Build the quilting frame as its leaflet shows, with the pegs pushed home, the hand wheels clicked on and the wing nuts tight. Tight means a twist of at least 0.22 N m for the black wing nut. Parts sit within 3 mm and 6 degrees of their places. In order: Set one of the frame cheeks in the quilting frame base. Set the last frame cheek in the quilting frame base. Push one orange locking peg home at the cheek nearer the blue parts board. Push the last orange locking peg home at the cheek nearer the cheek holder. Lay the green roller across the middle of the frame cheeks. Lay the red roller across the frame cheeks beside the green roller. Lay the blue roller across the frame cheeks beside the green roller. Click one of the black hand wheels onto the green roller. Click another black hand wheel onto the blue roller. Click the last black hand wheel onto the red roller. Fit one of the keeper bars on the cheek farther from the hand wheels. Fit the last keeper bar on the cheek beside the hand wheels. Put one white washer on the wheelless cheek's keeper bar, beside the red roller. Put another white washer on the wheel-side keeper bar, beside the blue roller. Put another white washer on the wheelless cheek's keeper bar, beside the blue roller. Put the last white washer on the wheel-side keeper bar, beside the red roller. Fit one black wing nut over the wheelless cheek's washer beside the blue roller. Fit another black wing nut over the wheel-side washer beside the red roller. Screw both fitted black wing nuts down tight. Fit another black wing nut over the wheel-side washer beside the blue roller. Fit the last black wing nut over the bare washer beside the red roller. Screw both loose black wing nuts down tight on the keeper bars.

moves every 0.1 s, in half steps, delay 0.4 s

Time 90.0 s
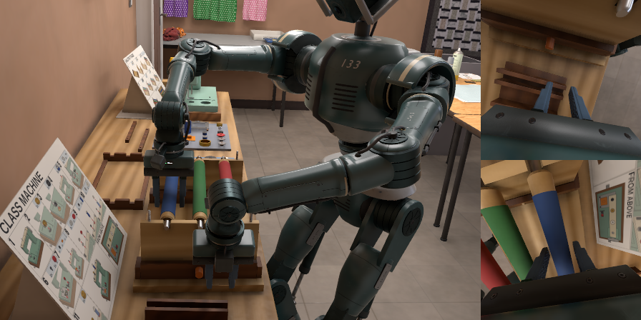C521 R464625503500600500400500491046e470551575 L497638446497597526600500510032e570568444

R500414500 L500402500
R498432501 L500424500
R500454500 L499448498
R500480500 L500478500
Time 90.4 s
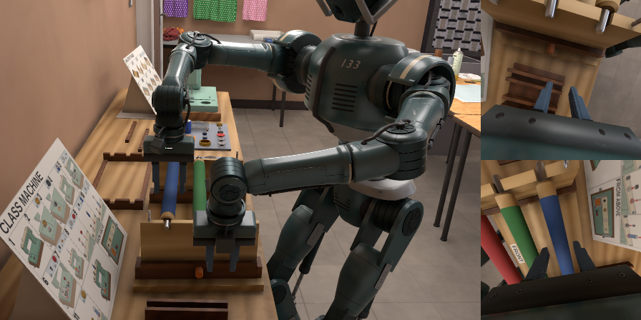C521 R464614503500600500400500492051e470545576 L497626446497597526600500510032e572562442

R499494498
L500500500
R500500500
B499499499
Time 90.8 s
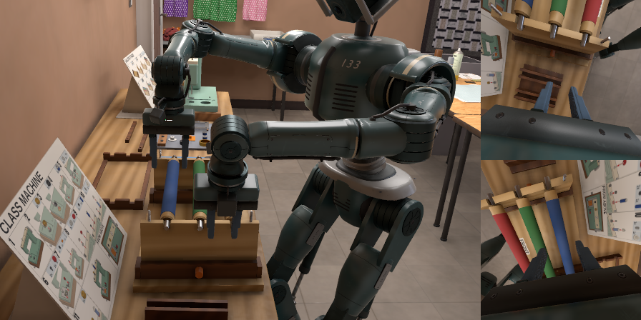C521 R464600503500600500400500491056e471539577 L497609446497597526600500510032e573555442

B496496489
B489490472
B482484455
B479480447
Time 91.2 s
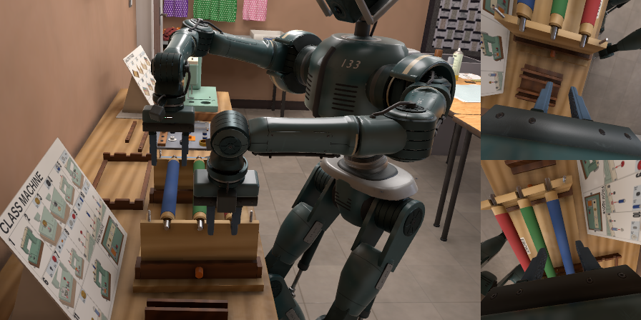C521 R464599503500600500400500491056e471538577 L497608446497597526600500510032e573555442

B480481451
B486487465
B493494482
B496495486
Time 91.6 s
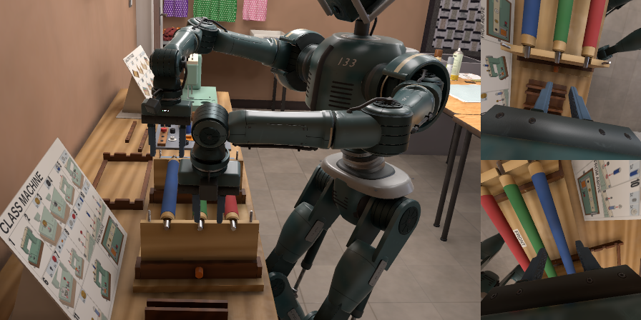C521 R460599521500600501400500501056e473538590 L487608462500596526600500500032e565555448

B492489474
B485481456
L500496509 B482477447
B483479451
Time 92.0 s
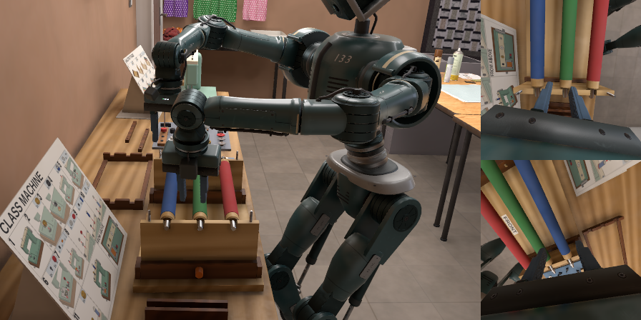C521 R458599540500600500400500510056e478538611 L480608478502597526600500491032e554555460

B488485466
B495494485
hold
hold
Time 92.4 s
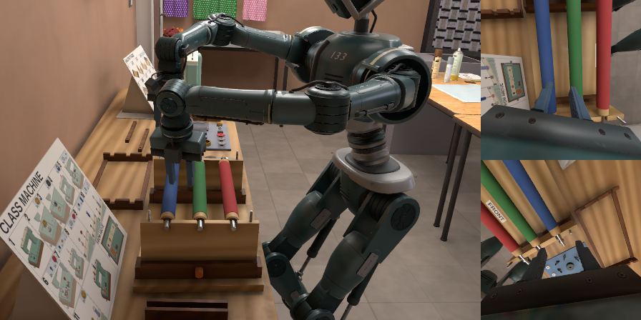C521 R456599566500600500403500522056e484538630 L470608502505597525598500479032e543555472

hold
hold
hold
hold
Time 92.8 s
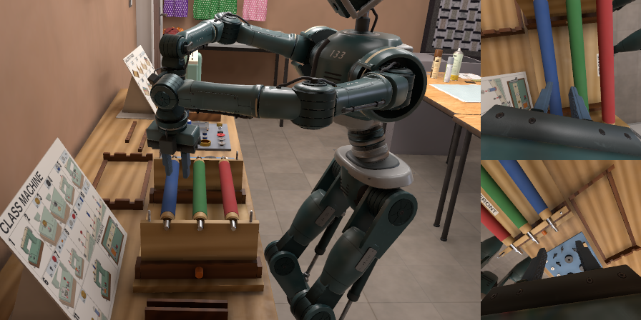C521 R457599574500600500404500526056e489538642 L468608510506597525597500475032e538555480

R502510510500498500500
R507520525
R512538545500494500500
R517552561500492500500
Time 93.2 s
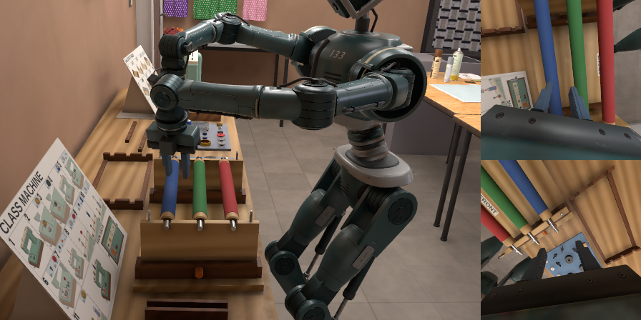C521 R457599574500600500404500526056e489538641 L468608509506597525597500475032e538555479

R522562571502490499500
R521562576502490499500
R521564576500490500500
R521564576499490498500
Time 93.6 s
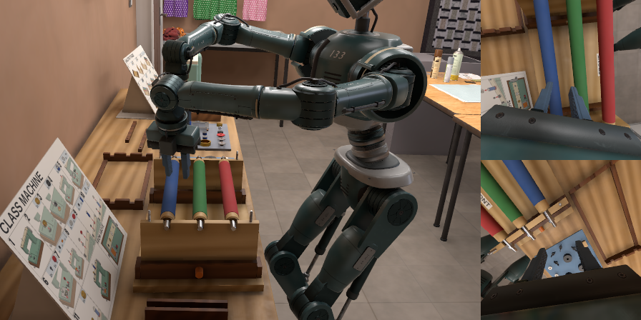C521 R458605581500600500403500523056e489540647 L468608510506597525597500475032e538555479

R521564576501490497500
R521564576502490499500
R521562574500490500500
R517556567500492500500
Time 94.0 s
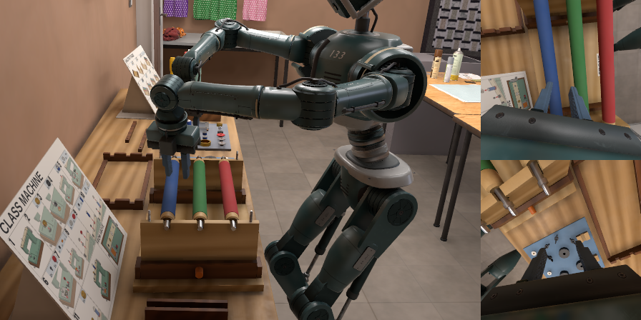C521 R463618596500600501401500516056e490545662 L468608510506597525597500475032e538555479

R515544552502494499500e515508533
R509528535502496499500e511506524
R502510514e507502510
hold
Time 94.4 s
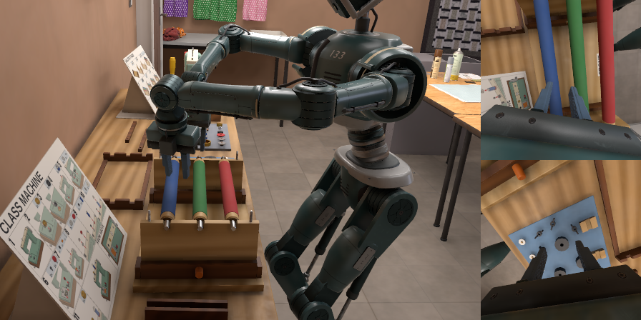C521 R467631612501600501400501509056e494551675 L468608510506597525597500475032e538555479

hold
hold
hold
hold
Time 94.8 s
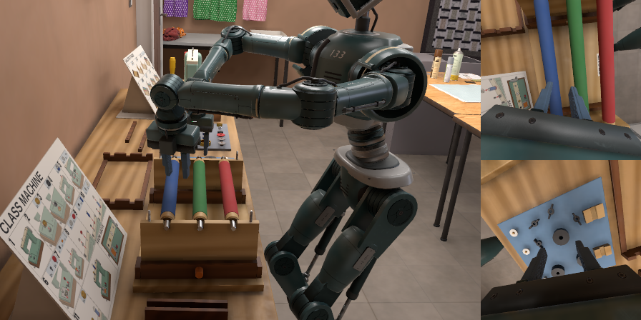C521 R469637619501600502400501506056e496552681 L468609510506597525597500475032e538554479

R500512500500498500500
R500526500
R501544502499498503500
R500556500
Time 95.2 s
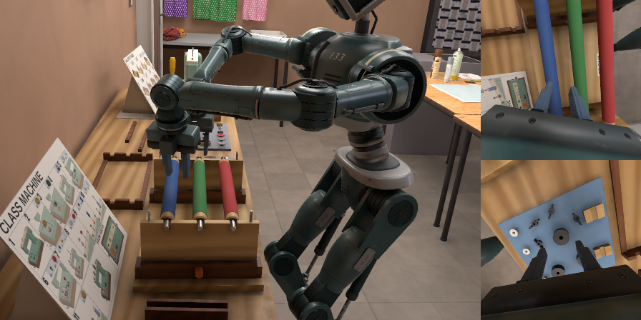C521 R469636618501600502400501507056e496552681 L468608510506597525597500475032e538555479

R500556500
R500546500
R499538503
R500528500
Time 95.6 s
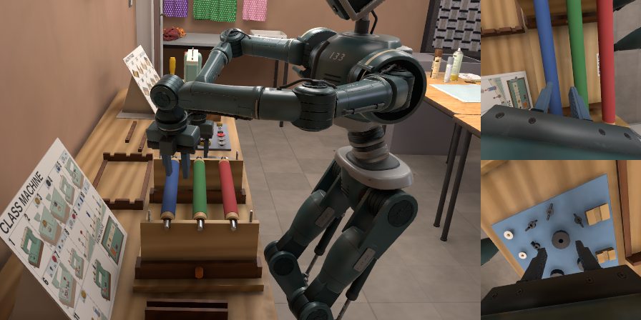C521 R469643619500600501400500505056e496555680 L468608510506597525597500475032e538555479

R500516500
hold
hold
R500498500500500500460
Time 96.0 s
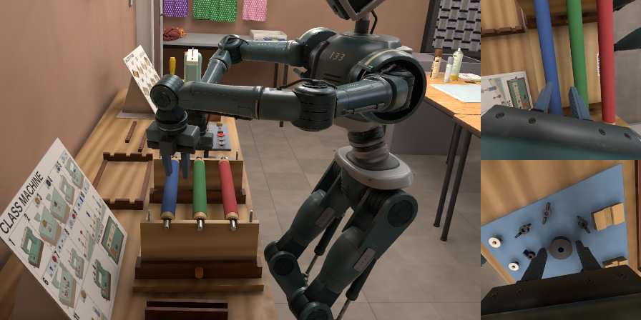C521 R469653619500600501400500505056e495560678 L468608510506597525597500475032e538555479

R500498500500500500460
R500500500500500500460
R500500500500500500460
R500500500500500500490
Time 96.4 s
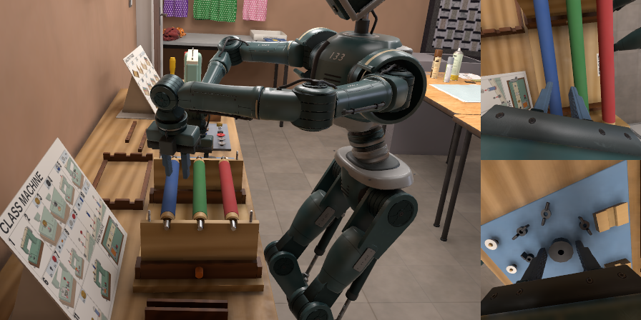C521 R469654619500600501400500505056e495561677 L468608510506597525597500475032e538555479

R500500500500500500490
R500500500500500500490
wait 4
R500484500 L510500489496492500514
R499466498498500501500 L523502478488486499500
R500446487485498500500 L534504469482478499500
R505440472468496497500 L538506463478474501500
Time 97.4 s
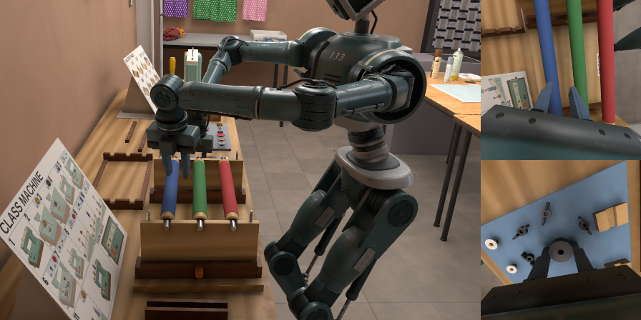C521 R469654619500600501400500505041e495561677 L468608510506597525597500475032e538555479

R508448450444494493500e532498556 L541510459477472502500
R511460433424492493500 L542514461479472503500
R511460427414492495500 L533514467484476503500
R511458429412494496500 L526512475486482502500
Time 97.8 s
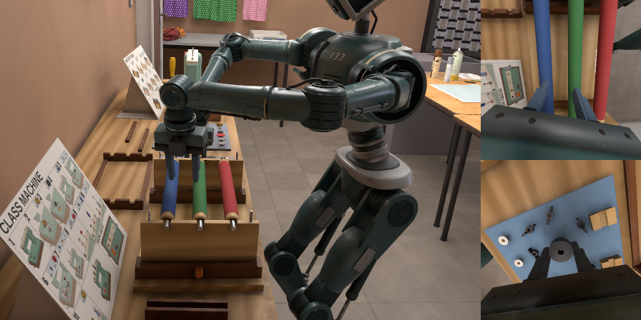C521 R469646617500600494400500504041e496559680 L473609505504599517599498487046e542554475

R509456432412496496500 L514506487491490500500
R509456432411496497500 L506504493
R508454435411496499500
R508456441416498499500 L500500500500500500500
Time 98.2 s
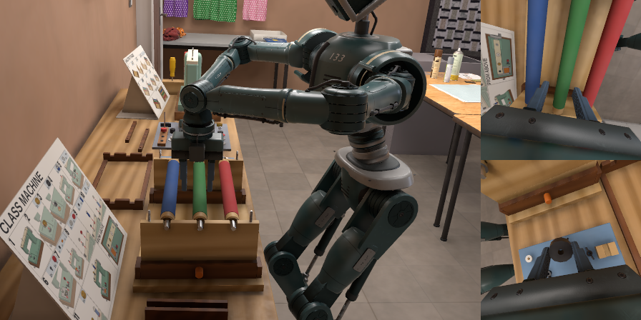C521 R472636603506582444400505496041e504562692 L481612497500600503600500506046e551553469

R508462455429500499500
R507470466445500499500
R502484481469500499500
R501496493
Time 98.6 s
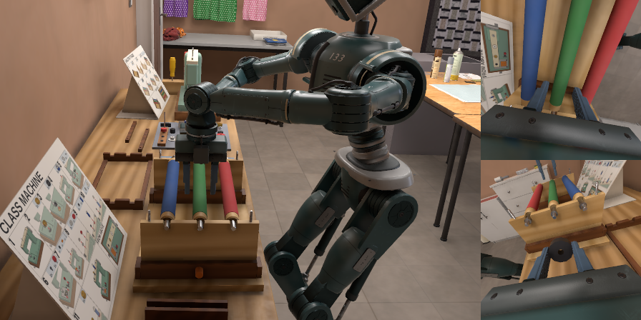C521 R474627589511533406401502490041e512581696 L482612496500600500600500509046e552553468

R502500499498500501500
R502500499
hold
hold
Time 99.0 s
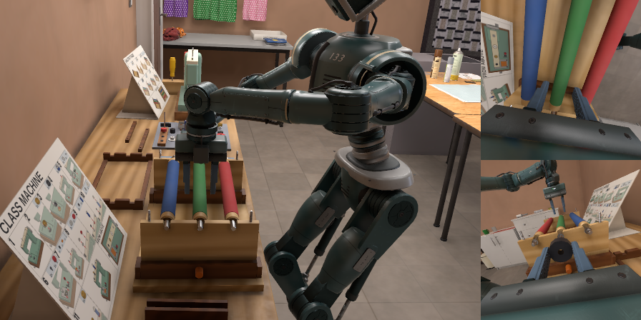C521 R475621583510500401401499490041e517597690 L482612496500600500600500509046e552553468

hold
L500512500
R499500498 L500524500
R501500488 L500536500
R503498479500502500500e493498490 L500544500
R505498472 L500546500
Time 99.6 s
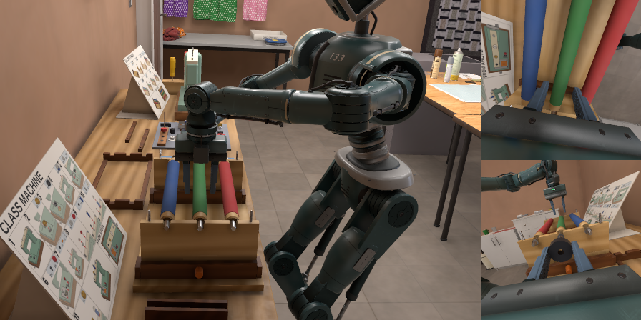C521 R475621583511500401401499489041e517597690 L482612496500600500600500509046e552553468

R503498468 L503544501
R505500472 L502538499
R502498479 L500528500
R501500488 L500514500
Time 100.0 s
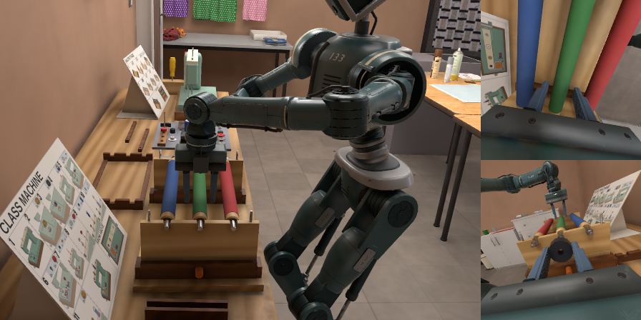C521 R475621581510500401401499490041e516597689 L482619496500600500600500509046e552555468

R500500496
hold
L500500500500500500460
L500500500500500500460
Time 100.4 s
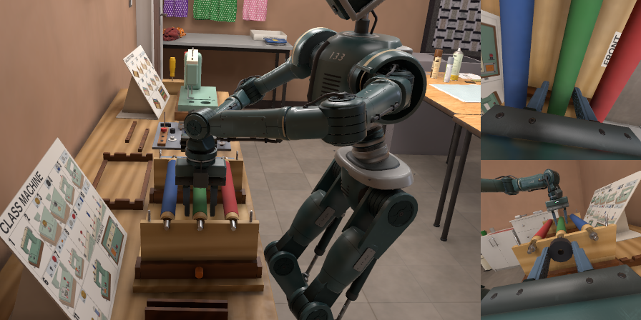C521 R476621575510500400400499490041e515598686 L482627496500600500600500509046e551559469

L500500500500500500460
L500500500500500500463
hold
hold
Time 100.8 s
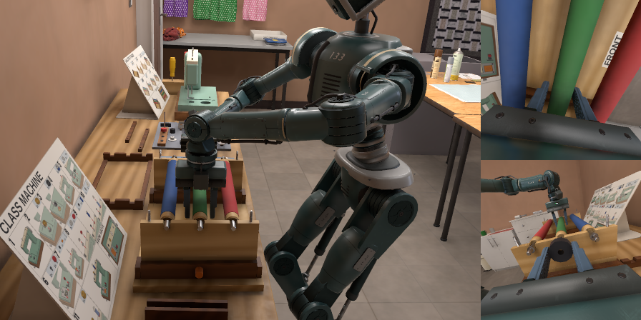C521 R476621574510500400400499490041e514599686 L482628496500600500600500509041e551559469

hold
R500500496
R500500491
R500500487
R502500486
R502500486
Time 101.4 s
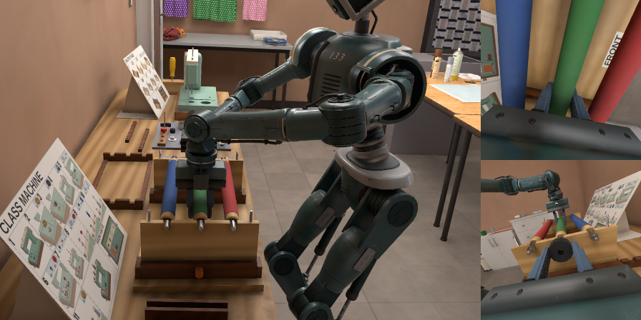C521 R476621574510500400400499490041e514599686 L482628496500600500600500509031e551559469

R503500488
R501498493
hold
R500498500500500500500
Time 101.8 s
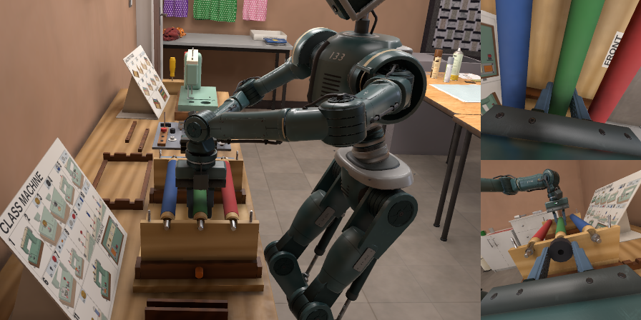C521 R476621572509500400400499491041e514599684 L482628496500600500600500509031e551559469

R502500499
hold
hold
hold
R501500497 L499500503
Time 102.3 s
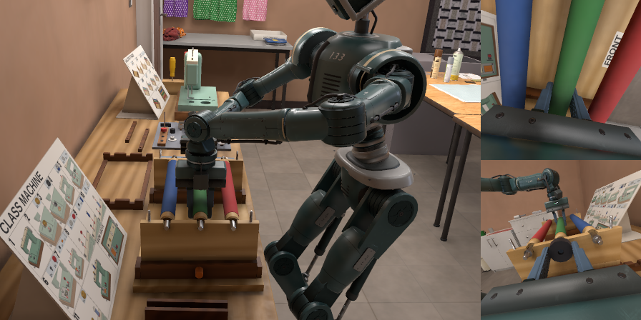C521 R476621570509500400400499491041e513600683 L482628496500600500600500509031e551559469

R501500493
R501498488 L499500507
R501498484 L499500512
R503498477 L499500516
R506498471 L497500523
R506498471 L496500526
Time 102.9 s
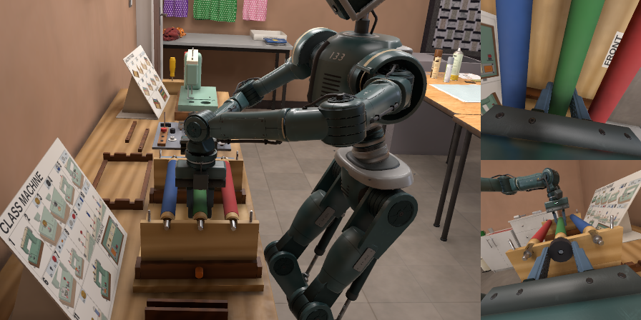C521 R476621570509500400400499491041e513600683 L482628496500600500600500509031e551559469

R508498470
L495500528
hold
hold
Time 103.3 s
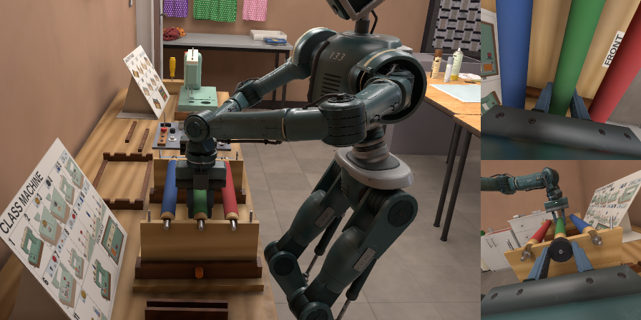C521 R476621569509500400400499491041e513600682 L482628495500600499599500510031e551559469

hold
R507498477 L496500524
R507498481 L497500521
R506498489 L498500514
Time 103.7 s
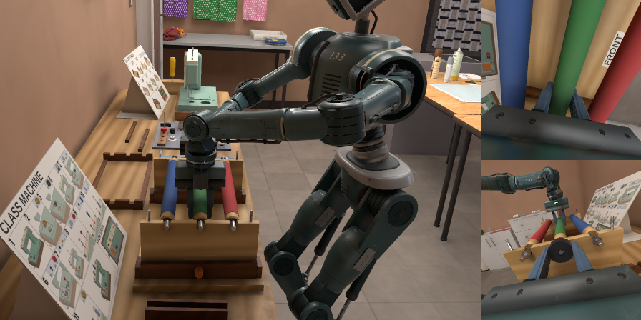C521 R476621569509500400400498491040e513600682 L483628496501600499599499510031e550559469

R505498496 L499500507
R504498500 L499500503
R502498504 L499500498
hold
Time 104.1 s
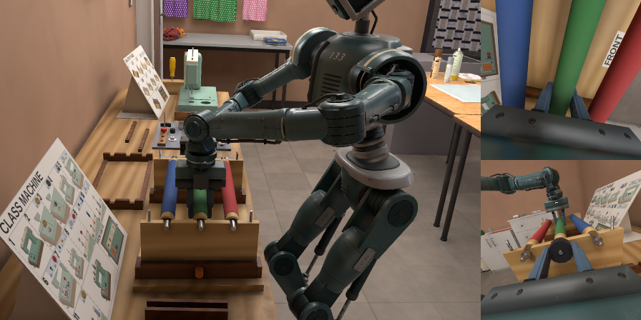C521 R476621569509500400400499491040e513600682 L482628496500600499599500510031e551559469

hold
hold
L499500498
R500500500500498500510 L500500500503500501515
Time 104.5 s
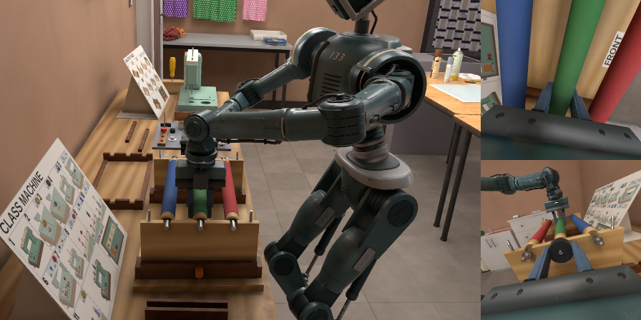C521 R476621569509500400400499491040e513600682 L482628496500600499600500509031e551559469

R500500500500498500509
hold
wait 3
R499500516 L500488500
R495500533501500502507 L500472500
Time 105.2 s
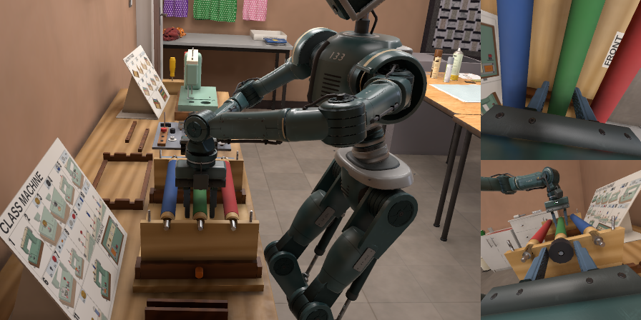C521 R476621569509500400400499491049e513600682 L482628496500600500600500509046e551559469

R491506557514500516500 L500448500
R486514570528498531500 L500438500
R481518579541492547500e497464532 L498442501e500470500
R478524578550486556500e487416543 L500462500
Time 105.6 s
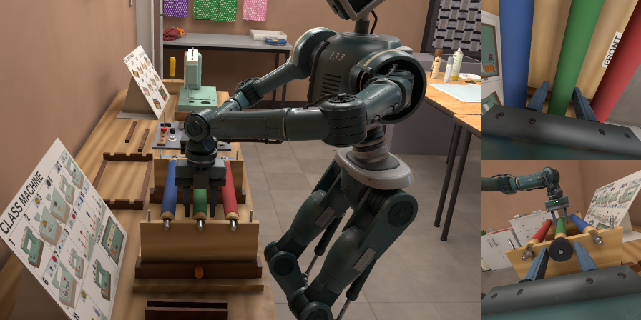C521 R476621571510500400400499490049e513600683 L482626496500600501600500509046e551559468

R477526581553482559500e478398539 L500482500
R475524584554476557500
R480526582555468552500
R476524583556464551500
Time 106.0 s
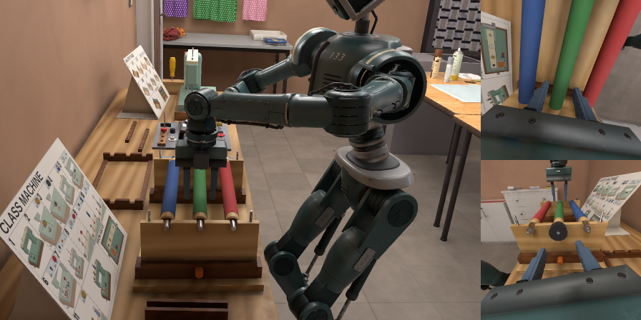C521 R473624586510525404404476483056e515592692 L482614496500600501600500509046e552554468

R476524583557458547500
R476522583557454542500
R476520588559450537500
R478520587558448531500
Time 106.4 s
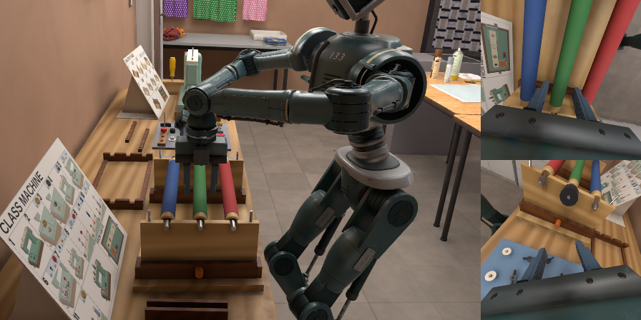C521 R468630603508564424426453452056e512575698 L482613496500600501600500509046e552552468

R476518588558446526500
R476516583555446519500e477476480
R481512568547454512500e480482480
R486508551534468507500
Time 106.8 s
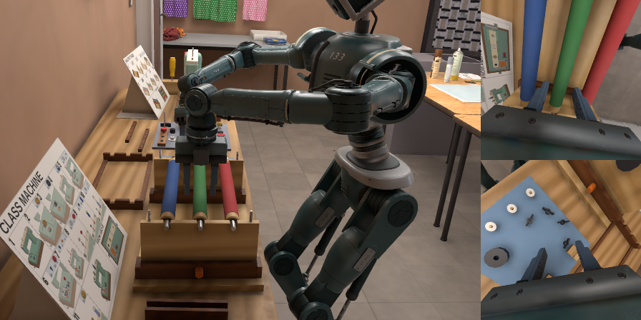C521 R463634622505591460462464414056e510568698 L482613496500600501600500509046e552553468

R494504525519484502500
hold
R502500499
hold
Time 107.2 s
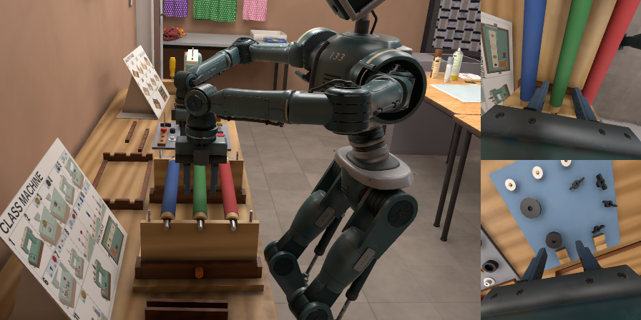C521 R459636638501600496498496400056e506563695 L482613496500600501600500509046e552553468

hold
R499500498
hold
hold
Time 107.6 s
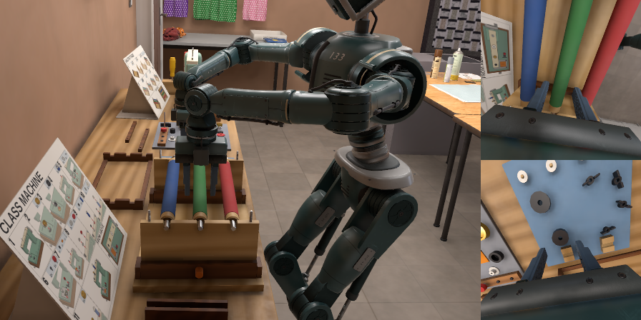C521 R458637640501600502503502400056e505563694 L482613496500600501600500509046e552553468

R500512500
R500526500
R499544503498500501500
R499554503
R499556503
R500550500500502500500
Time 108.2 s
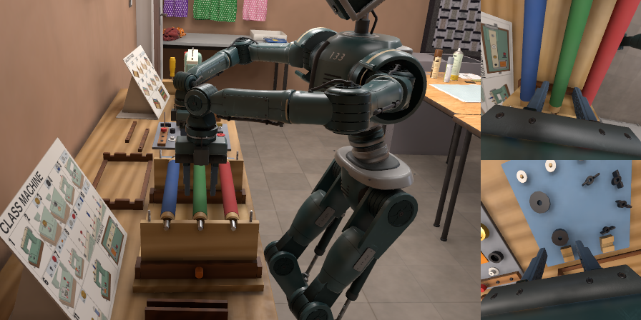C521 R458637640501600501502501400056e505563694 L482613496500600501600500509046e552553468

R500538500
R500528500
R500516500
hold
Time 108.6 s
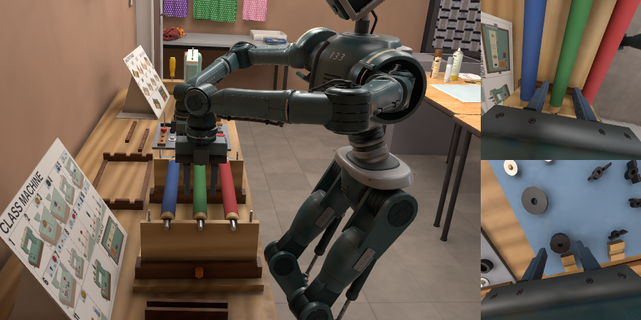C521 R458648640500600501502501400056e505567692 L482613496500600501600500509046e552553468

hold
R500500500500500500460
R500500500500500500460
R500500500500500500460
